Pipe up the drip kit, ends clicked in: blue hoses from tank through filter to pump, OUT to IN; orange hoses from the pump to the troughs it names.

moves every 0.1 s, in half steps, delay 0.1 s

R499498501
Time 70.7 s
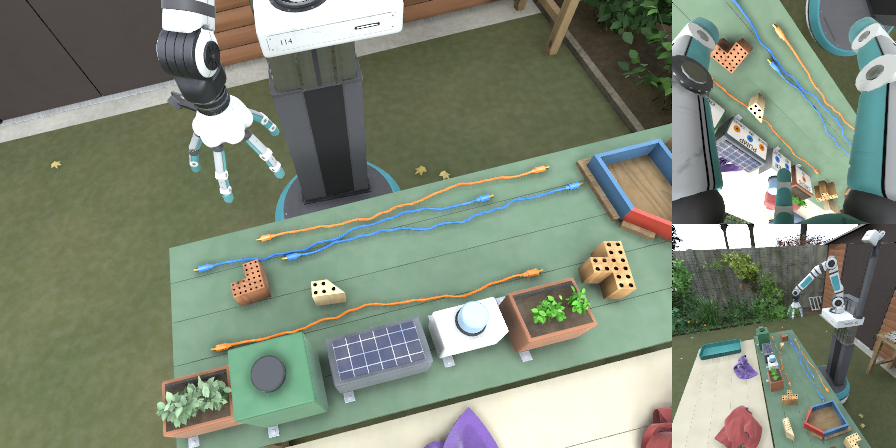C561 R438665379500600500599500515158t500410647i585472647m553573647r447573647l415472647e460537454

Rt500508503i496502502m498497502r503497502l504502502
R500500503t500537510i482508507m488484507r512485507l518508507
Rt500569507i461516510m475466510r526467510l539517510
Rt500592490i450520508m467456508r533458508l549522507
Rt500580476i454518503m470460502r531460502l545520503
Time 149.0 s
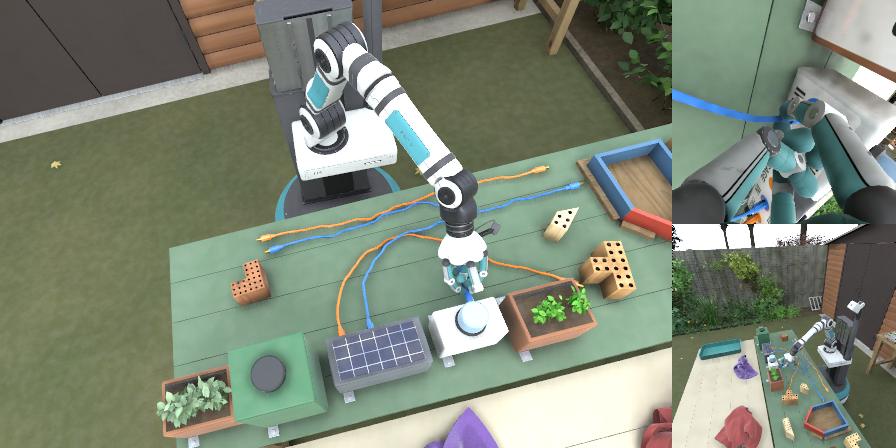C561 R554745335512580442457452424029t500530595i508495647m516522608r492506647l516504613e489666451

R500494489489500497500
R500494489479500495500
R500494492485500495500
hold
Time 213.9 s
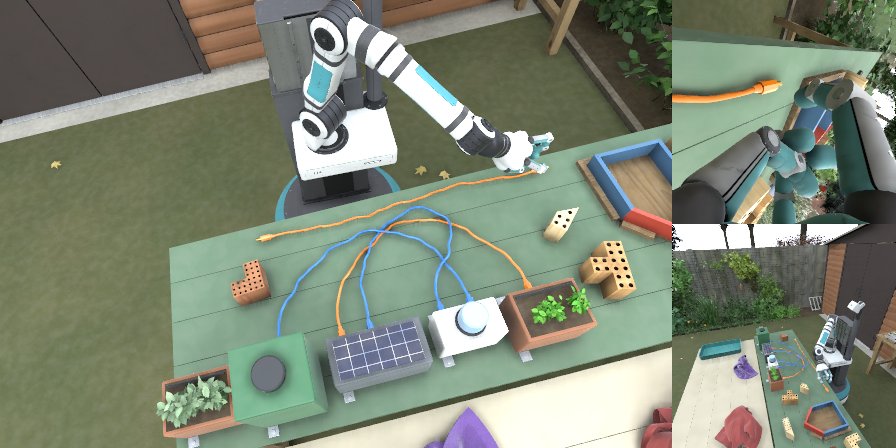C561 R611743421575564516563438453041t500530595i527491647m516522608r483523646l516504613e488662466

hold
hold
R504528502500502500500
R513554502500506500500
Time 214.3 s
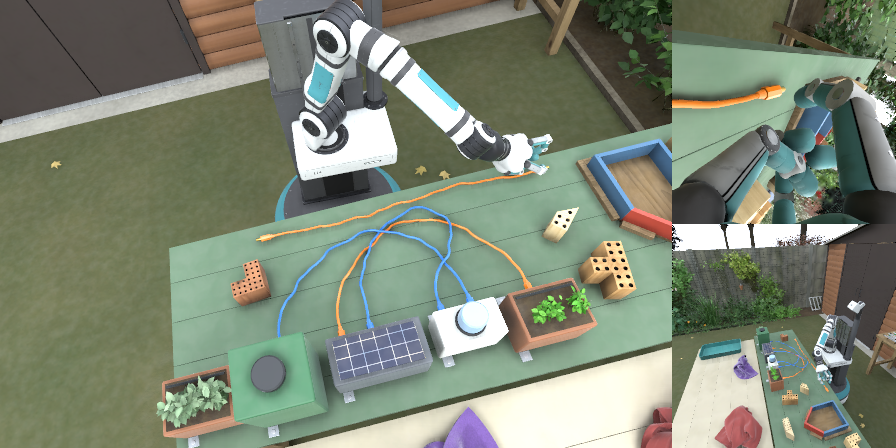C561 R611744421575564518564438455041t500530596i527491647m516522608r483523646l516504613e489663465

R511552500
R501534501
R499520501
R499510501
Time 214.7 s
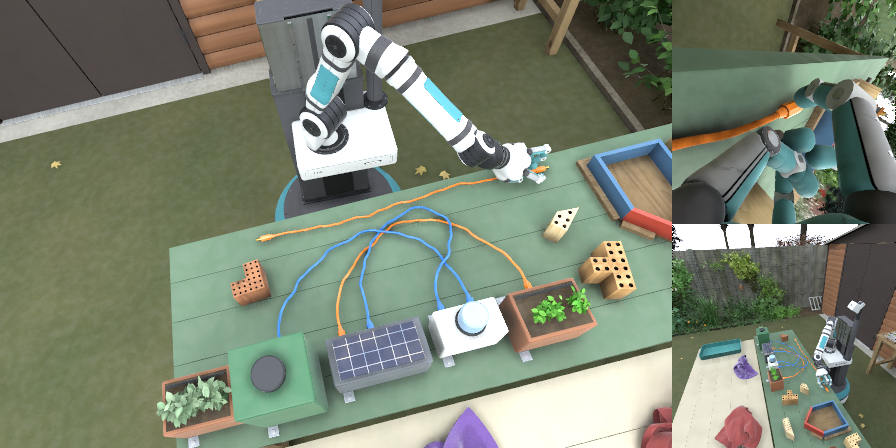C561 R613755421575564516563438453041t500530595i527491647m516522608r483523646l516504613e493664462

R499504501
hold
hold
hold
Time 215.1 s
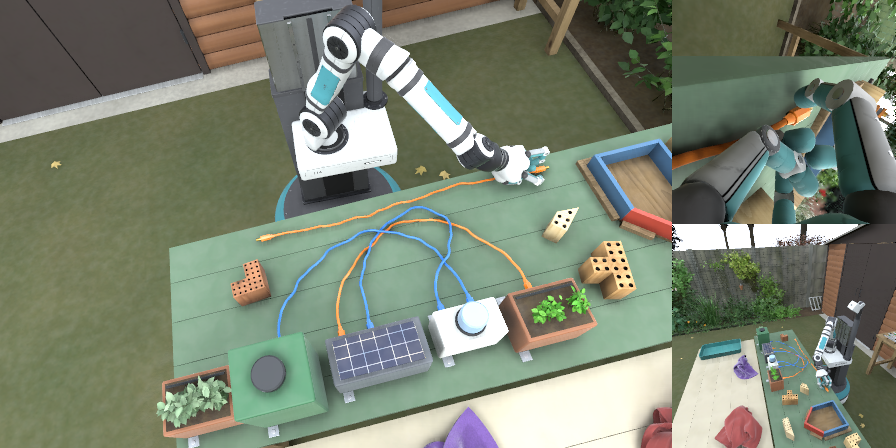C561 R614756422575564516563438453041t500530596i527491647m516522608r483523646l516504613e494665462

Ri491503501r506492501
hold
Ri491503501r506492501
Ri490503499r506491499
Ri488504497r507490497
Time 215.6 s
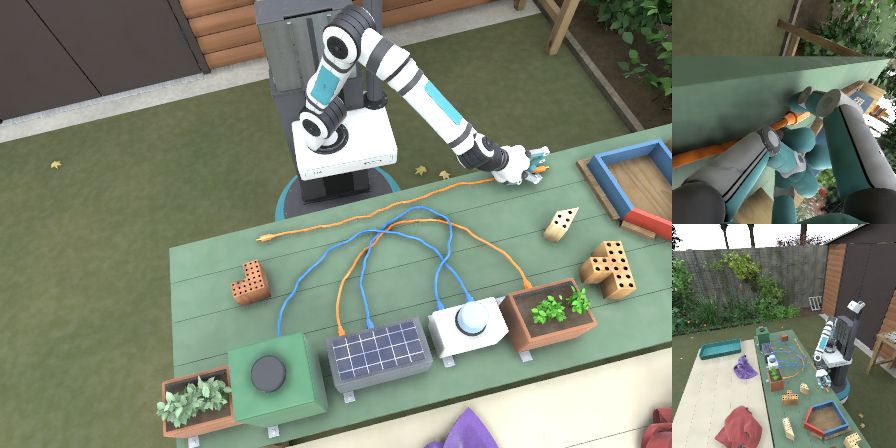C561 R614756422575564516563438453035t500530595i519494648m516522608r489516648l516504613e494665462

Ri487504496r507489496
Ri488504495r507489495
Ri486504494r507488495
Ri485504492r508488494
